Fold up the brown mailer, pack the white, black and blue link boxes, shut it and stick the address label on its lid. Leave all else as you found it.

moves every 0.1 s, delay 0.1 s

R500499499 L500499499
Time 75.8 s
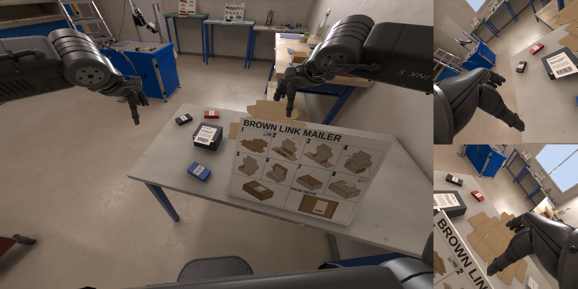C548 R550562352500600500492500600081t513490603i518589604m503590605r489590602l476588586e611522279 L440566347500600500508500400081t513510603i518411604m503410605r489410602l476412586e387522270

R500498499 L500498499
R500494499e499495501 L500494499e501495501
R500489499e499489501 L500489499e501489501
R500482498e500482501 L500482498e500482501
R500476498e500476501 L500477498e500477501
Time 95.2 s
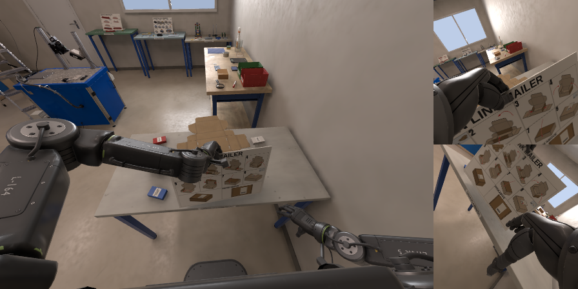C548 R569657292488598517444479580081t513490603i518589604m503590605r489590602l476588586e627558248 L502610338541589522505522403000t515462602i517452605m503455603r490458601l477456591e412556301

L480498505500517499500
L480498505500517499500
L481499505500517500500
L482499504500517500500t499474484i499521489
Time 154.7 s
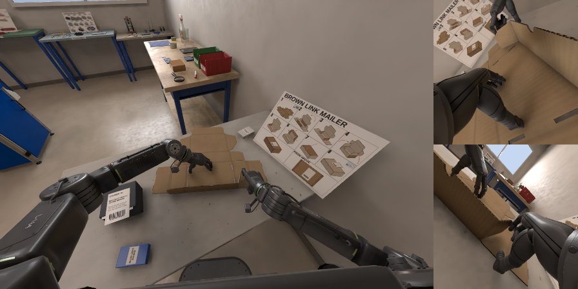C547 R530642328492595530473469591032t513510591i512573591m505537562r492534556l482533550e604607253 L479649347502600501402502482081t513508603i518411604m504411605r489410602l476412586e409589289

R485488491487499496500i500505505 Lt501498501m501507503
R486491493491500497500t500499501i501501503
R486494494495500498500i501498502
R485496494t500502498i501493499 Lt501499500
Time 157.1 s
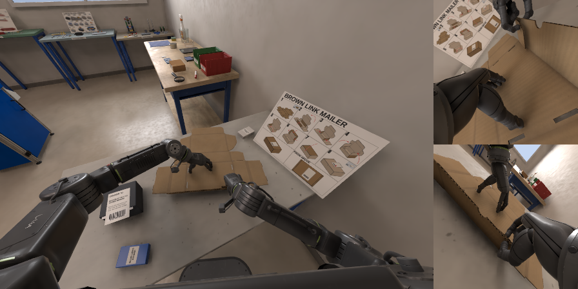C547 R511640320496599514472486595003t514529589i515551591m505538553r491535547l482535543e587617262 L479649347502600501402502482081t513507603i518411604m503410605r489410602l476412586e409589289

R503497504500497500500t500499500i500501500
R506494505500494500500t500500499i500499500
R509492505500490500500t500499499i500501500 Lm501506503
R511490505500486500500t500499500i500501500
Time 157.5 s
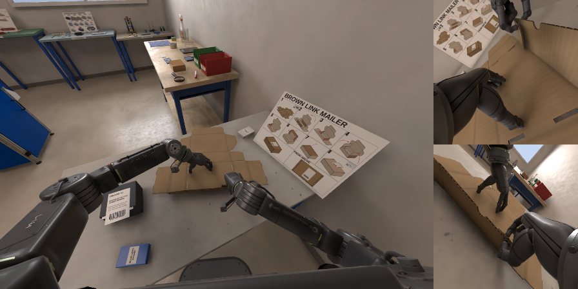C547 R512639321496599514469486594004t515528590i515552591m505538553r491535547l482535543e588616263 L479648347502600501402502482081t513507603i518411604m503410605r489410602l476412586e409589289

R515487505500483500500t499492501i499508500m500499502r500500501l500500501
R517482504500481500500t499496501i499504500m500499504r500500503l500500502
R520477501499479500500t499491500i499509500m500499505
R521475503500476500500t499495500i499503501m500500505l500500503 Lm501506502
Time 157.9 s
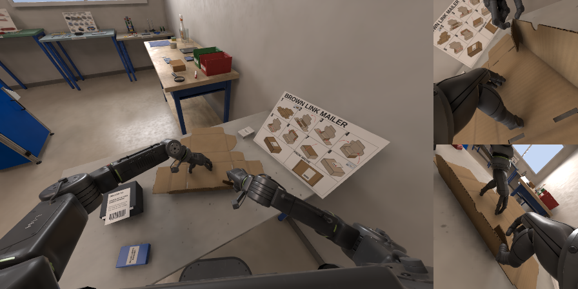C547 R515636323494599513456486589011t514523590i514556591m505537554r491535548l482535543e597609266 L479648347502600501402503482081t513507603i518411604m503410606r489410602l476412586e409589289

R523483520500474501500t499492500i499507501m500500505r500500502l501498504 Lm501506501
R525493541501473503500t500497500i500502500
R527501559501474504500t500497500i500504500m500500503r500500502
R527505567502474505500t500498500i500503500l500500502
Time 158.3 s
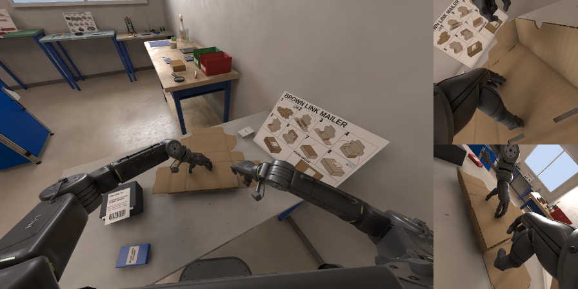C547 R523630328490599510430486570023t513515590i513563592m505536561r491535551l482533548e608596270 L479648347502600501402502482081t513507603i518411604m503410605r489410602l476412586e409589289

R524510570503475505500r500500502 Lt502499500
R520515571503475506500t500498500i500502500
R514521570503475505500t500498500r500500502
R508527567503475505500
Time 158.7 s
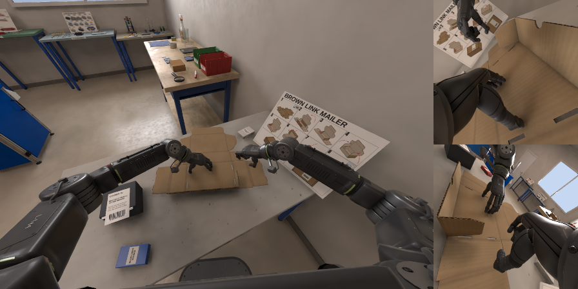C547 R530633350483598508414481547026t513513590i514566591m505537562r491535554l482533550e606590280 L479648346502600501402502482081t513507603i518411604m504410605r489410602l476412586e409589289

R501537556503477504500i499501500
R495544542503482503500r500499501 Lm500506502
R494535524502489502500
R495521510
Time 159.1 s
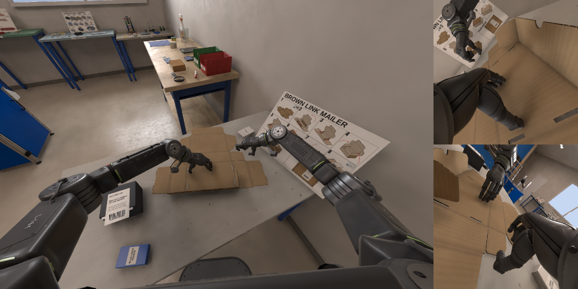C548 R532643369475597505406475522028t513511590i513567591m505537562r491534555l482533550e586594295 L479648346502600501402502483081t513508603i518411604m504410605r489410602l476412586e409589288

Lt501499500
Lm500506502
hold
hold
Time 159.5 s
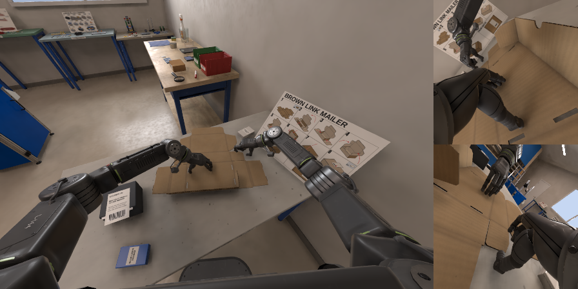C548 R531649372474596505405474517028t513511590i513568591m505537562r491534556l482533550e578594299 L479648346502600501402502483081t513507603i518411604m503410605r489410602l476412586e409589288

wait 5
Lm501506502
hold
hold
hold
R498503500500499500500
R495507500
R493507500
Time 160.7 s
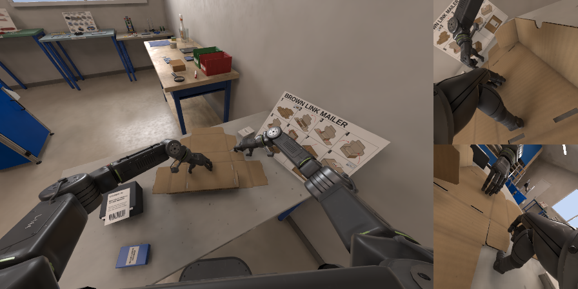C548 R531649372474597505405474517028t513511590i513568591m505537562r491534556l482533550e578594299 L479648346502600501402502483081t513507603i518411604m503410605r489410602l476412586e409589289

R491504499
R492501499
R493500498
hold
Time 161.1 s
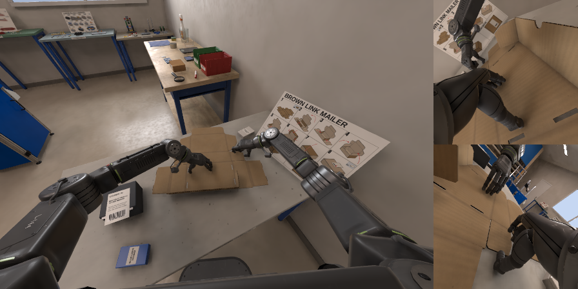C548 R529651372474597504405474517029t513511591i513568591m505537562r491534556l482533550e576595300 L479648346502600501402502483081t513507603i518411604m503410605r489410602l476412586e409589289

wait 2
R497500499
R497498499
R497495499t501502500
R496493499 Lt500499500
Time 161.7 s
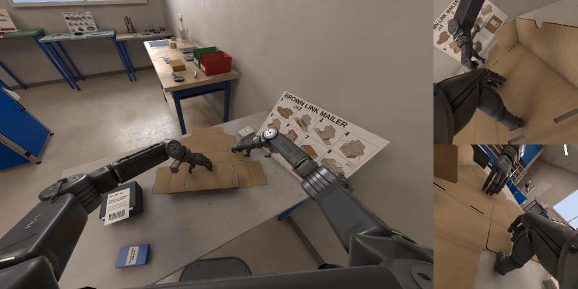C548 R528650372475597504405474517030t512510591i513568591m505537562r491534556l482533550e576595299 L479648346502600501402502482081t513507603i518411604m503411605r489410602l476412586e409589288

R496490499
R495489499t502503499
R494488499
R493488499t502504498 Lm501505503
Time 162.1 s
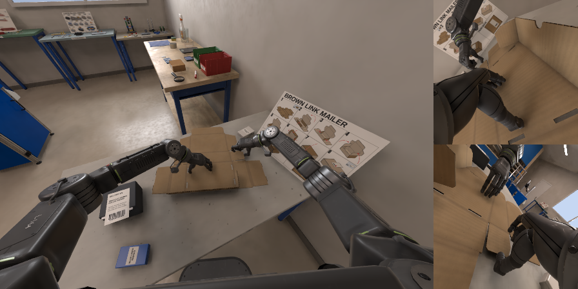C548 R528648372475597505405474517030t512509591i513568591m505537562r491534556l482533550e577595299 L479648346502600501402502482081t513507602i518411604m503411605r489410602l476412586e409589288

R492487499
R491487499
R494487499t499499500
R495490499
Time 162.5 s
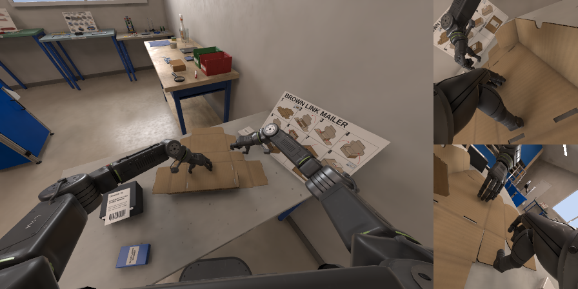C548 R526644372475597505405474517026t514513590i513568591m505537562r491534556l482533550e579594299 L479648346503600501402503482081t513506603i518411604m503410606r489410602l476412586e409589288

R498493500t499498501 Lm500506501
R505497501
R513503501t500499500
R519515501
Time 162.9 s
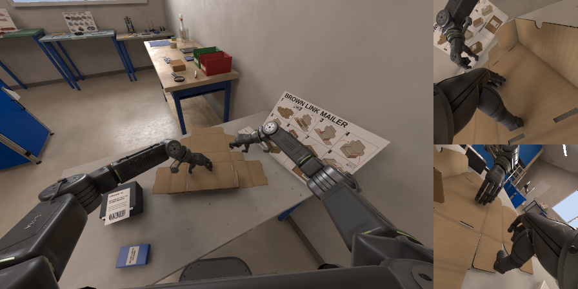C548 R525641372474597505405474517028t513511591i513568591m505537562r491534556l482533550e580593299 L479648346502600501402503482081t513507602i518411604m503410605r489410602l476412586e409589288

R519526501
R514524501 Lm501505502
hold
hold
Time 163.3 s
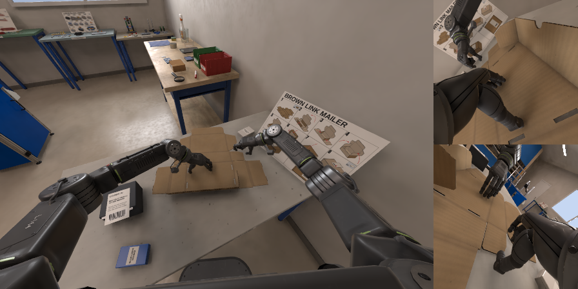C548 R530646372474596504405474517028t513511590i513568591m505537562r491534556l482533550e578594299 L479648346502600501402502482081t513507602i518411604m503411605r489410602l476412586e409589289

R500501499
hold
hold
hold
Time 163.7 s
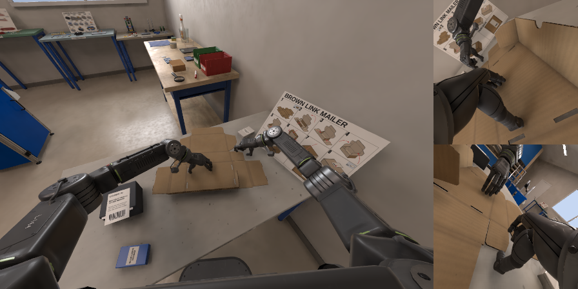C548 R531648372474597504405474517028t513511590i513568591m505537562r491534556l482533550e578595299 L479648346502600501402502482081t513507602i518411604m503410605r489410602l476412586e409589288

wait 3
Lt499500500
hold
hold
Lm500504502
R498502500
R495506499
R492508499
R490506498500499500500
R491503499
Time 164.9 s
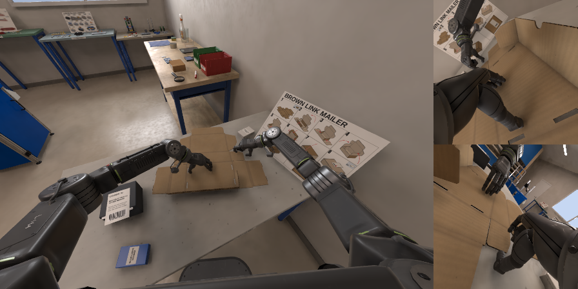C547 R530650372474597504405474517028t513511590i513568591m505537562r491534556l482533550e577595299 L479648346502600501402502482081t513507602i518411604m503410605r489410602l476412586e409589289

R492501499
hold
R495501499
Lm501504501
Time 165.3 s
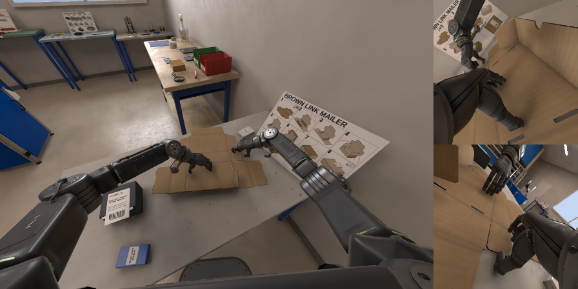C547 R528650372475597504405474516030t513510591i513568591m505537562r491534556l482533550e575595300 L479648346502600501402503482081t513507602i518411604m503411605r489410602l476412586e409589289

R496500499t500502500
R496499499t501503500 Lm501503501
R496495499
R497494499 Lm501503502
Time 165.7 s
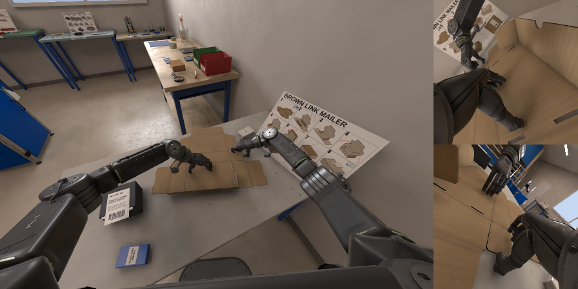C547 R528650372475597504405474516030t512509591i513568591m505537562r491534556l482533550e575595300 L479649346502600501402502482081t513508602i518411604m503411605r489410602l476412586e409589289

R499493500t501504499
R503495500t501505498 Lm501502502
R507498500e504496500
R508501500t501504498e503496501
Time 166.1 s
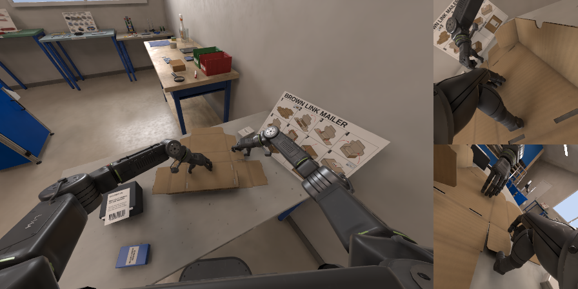C548 R528648372474597504405474516028t513511591i513568591m505537562r491534556l482533550e576595299 L479648346502600501402502482081t513507602i518411604m503411605r489410602l476412586e409589288

R506506500t500501499
R503508500t500498500 Lm501503502
R498506500
R496503500t500498501
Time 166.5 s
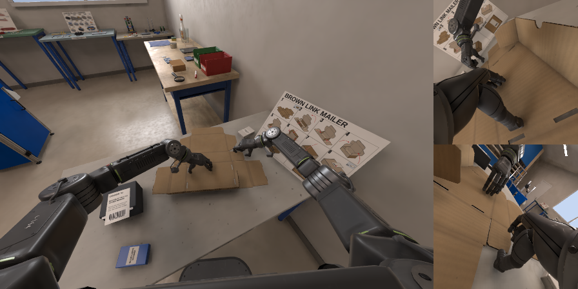C548 R530650372474597504405474516027t513513590i513568591m505537562r491534556l482533550e577594300 L479648346502600501402502482081t513507602i518411604m503410605r489410602l476412586e409589289

R493501499
R493500499
R492500499t499499500
R494500499
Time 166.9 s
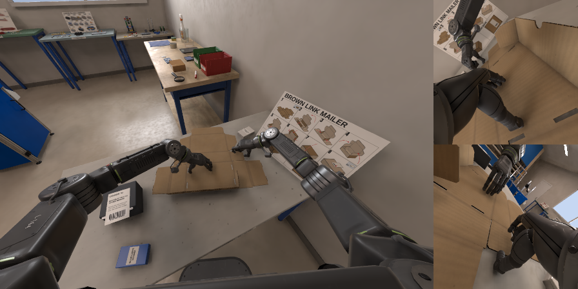C547 R529650372474597504405474516028t513511591i513568591m505537562r491534556l482533550e576595300 L479648346502600501402502482081t513507602i518411604m503410605r489410602l476412586e409589289

R495501499
hold
R497500499 Lm501502502
R497499499t501502499
R497497500t502503499
R496495500
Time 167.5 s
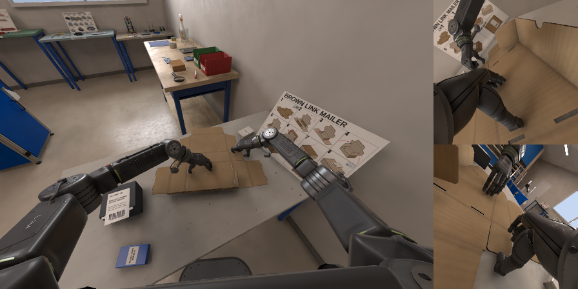C547 R528650372475597504405474516030t512509591i513568591m505537562r491534556l482533550e576595300 L479648346502600501402503482081t513507602i518411604m503411605r489410602l476412586e409589288

R496492500t502504499
R495490499 Lm501501501
R494489499t502505498
R493488499
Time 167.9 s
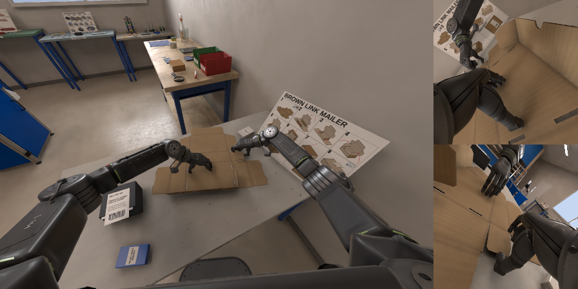C548 R527648372475597504405474516030t512509591i513568591m505537562r491534556l482533550e577594299 L479648346503600501402503482081t513507602i518411604m503411606r489410602l476412586e408589288

R493488499
R495487499t499498501 Lt500499501m501501502
R495487499t499497501
R495488499 Lm500502502
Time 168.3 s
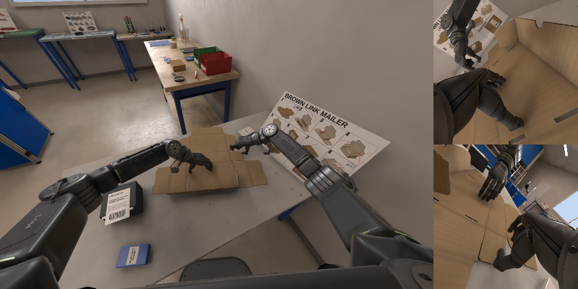C548 R526644372475597504405474516026t514514590i513568591m505537562r491534556l482533550e579594299 L479648346502600501402502482081t513507603i518411604m504410605r489410602l476412586e409589289

R495491499 Lt499500500
R500495500
R509499501 Lm500502501
R517507502
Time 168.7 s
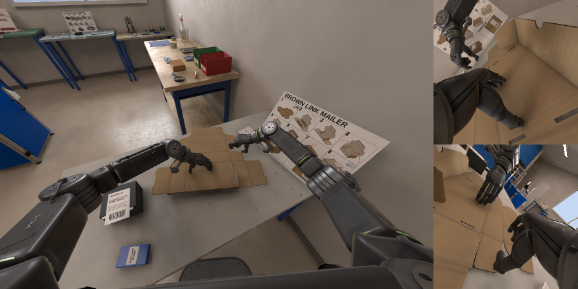C547 R524641372474597504405474516028t513511591i513568591m505537562r491534556l482533550e580593299 L479648346502600501402502482081t513506603i518411604m504410606r489410602l476412586e409589289

R521520502
R518526501
R511520500
hold
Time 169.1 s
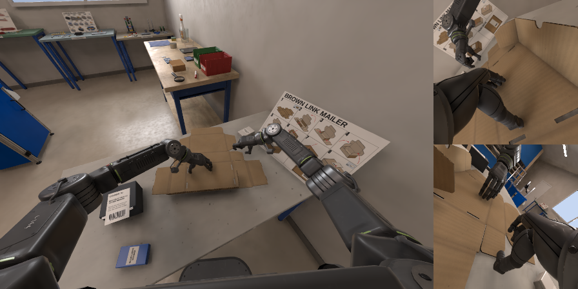C547 R530646372474596504405474516028t513511591i513568591m505537562r491534556l482533550e579594299 L479648346502600501402502482081t513507603i518411604m504410605r489410602l476412586e409589289

hold
R500501499
hold
Lm500502501
R500500500
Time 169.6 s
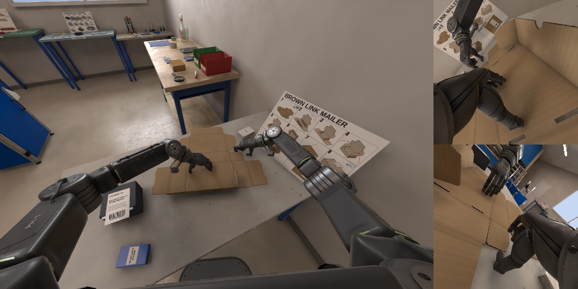C547 R531648372474597504405474516028t513511591i513568591m505537562r491534556l482533550e578594299 L479648346502600501402502482081t513507603i518411604m504410605r489410602l476412586e409589289

hold
hold
Lt500499500
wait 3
R495504500
R491508500
R489508499
R489505499
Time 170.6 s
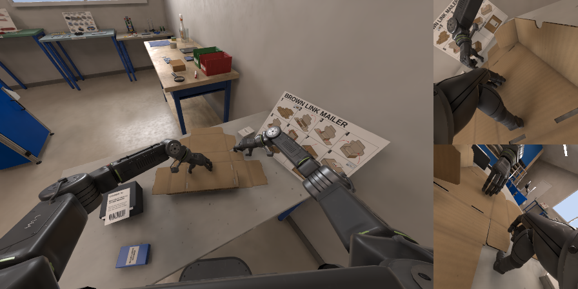C547 R530649372474597504405474516028t513511591i513568591m505537562r491534556l482533550e577595300 L479648346502600501402502482081t513507603i518411604m504410605r489410602l476412586e409589289

R492502499
R493501499 Lm499503502
R494501499
Lt500499500
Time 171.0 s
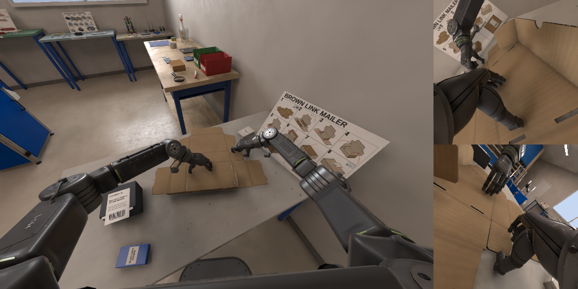C547 R528650372475597504405474516030t512510591i513568591m505537562r491534556l482533550e575595300 L479648346502600501402502482081t513507603i518411604m503410605r489410602l476412586e409589289

Lm500502502
R496500499t501503499
R496497499
R496494499t502504499
R498493500
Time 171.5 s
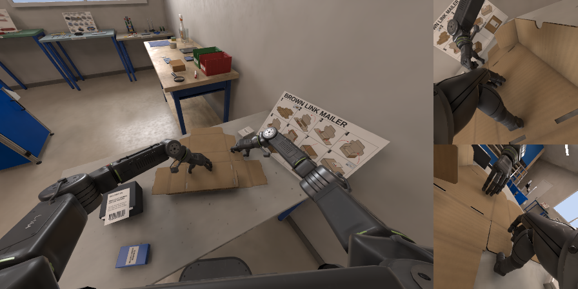C547 R527650372475597504405475516031t512509591i513568591m505537562r491534556l482533550e575595300 L479648346502600501402502483081t513507603i518411604m503411605r489410602l476412586e409589289

R501494500 Lm500501502
R505497500t502505498
R508499500
R507504500500500500500
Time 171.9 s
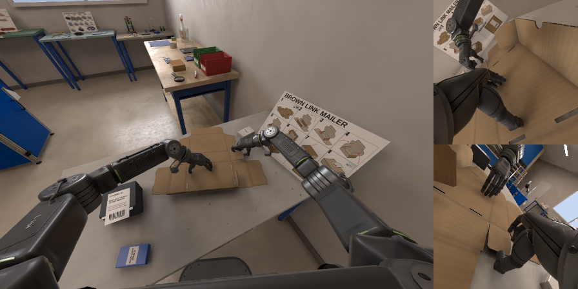C547 R528648372474597504405474516027t513512590i513568591m505537562r491534556l482533550e576595300 L479648346502600501402503483081t513507603i518411604m503410606r489410602l476412586e409589289

R505508500t501500500
R500508500t499498501
R496505500t499497501 Lm500502501
R493501499
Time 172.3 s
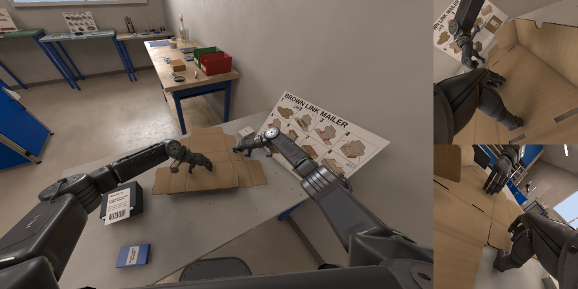C547 R530651372474597504405474516027t514513590i513568591m505537562r491534556l482533550e576595300 L479648346502600501402502483081t513506603i518411604m503410606r489410602l476412586e409589289

R492500499
R492500499
R493500499 Lm500502501
Lm500502501
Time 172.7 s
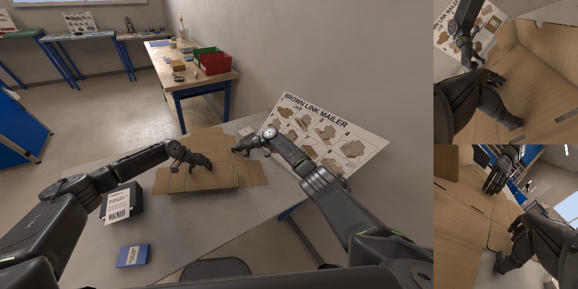C547 R528650372475597504405474516030t513510591i513568591m505537562r491534556l482533550e575595300 L479648346502600501402502482081t513507603i518411604m503410605r489410602l476412586e409589289

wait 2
R496500499t501503499
R496498499
R496496499t501504499e502497502
R495493499
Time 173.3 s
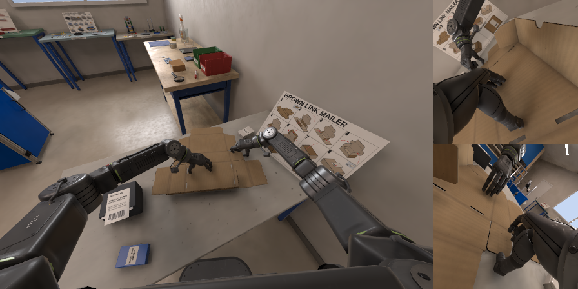C547 R527650372475597504405475516031t512509591i513568591m505537562r491534556l482533550e575595300 L479648346502600501402502482081t513507603i518411604m503411605r489410602l476412586e409589289

R495491499t502505498
R495489499
R494488499t503504498 Lm500501502
R492487499
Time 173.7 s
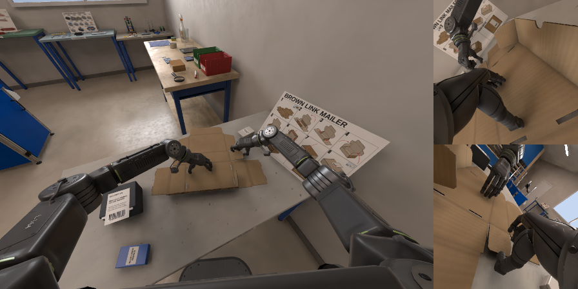C548 R527647372475597504405475516029t512511591i513568591m505537562r491534556l482533550e577594300 L479649346502600501402502482081t513507603i518411604m503411605r489410602l476412586e409589288

R491487499
R490488499
R490489499t504503498 Lm500499502
R491491499
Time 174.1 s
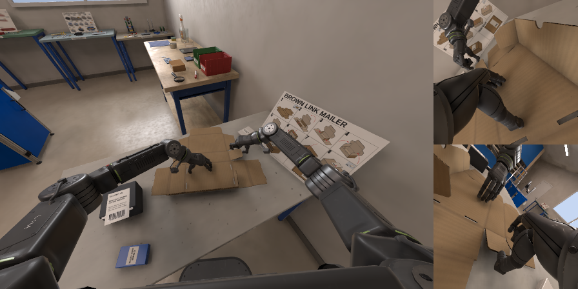C547 R525643372475597504405475516028t512511590i513568591m505537562r491534556l482533550e578593300 L479649346502600501402503482081t513507603i518411604m503412605r489410602l476412586e409589288

R493494499
R501499499t503501499 Lm500498501
R511505500
R518517501t503499500
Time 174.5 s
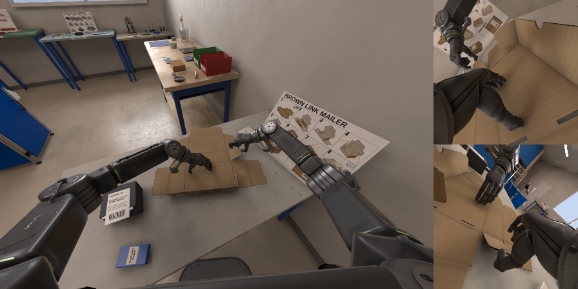C547 R525641372475597504405475516026t514514590i513568591m505537562r491534556l482533550e579593300 L479648346503600501402503482081t513506603i518411604m503411606r489410602l476412586e409589288

R520525502t500498500
R514523501t498497501 Lm500499500
R507514500
hold
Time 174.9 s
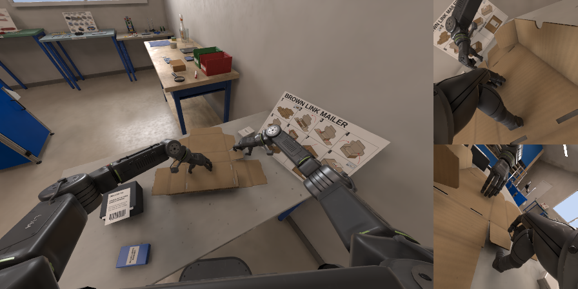C547 R530647372474597504405474516027t515513590i513568591m505537562r491534556l482533550e578594300 L479648346502600501402502482081t513506603i518411604m503411606r489410602l476412586e409589289

Rt499499500 Lm500498501
Rt499500500
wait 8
R496504502500499500500
R492506503500498500500
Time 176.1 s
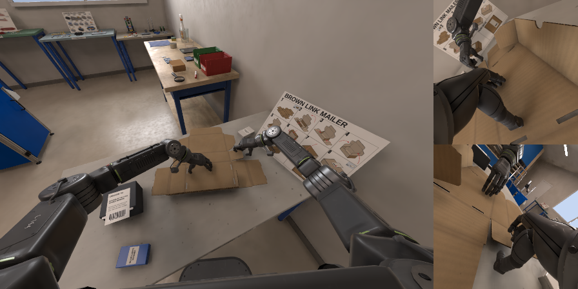C547 R531648372475597504405474516028t513511591i513568591m505537562r491534556l482533550e577594300 L479649346502600501402502482081t513506603i518411604m503411605r489410602l476412586e409589289

R487506502
R486503500 Lm499497501
R486501498
R488498498
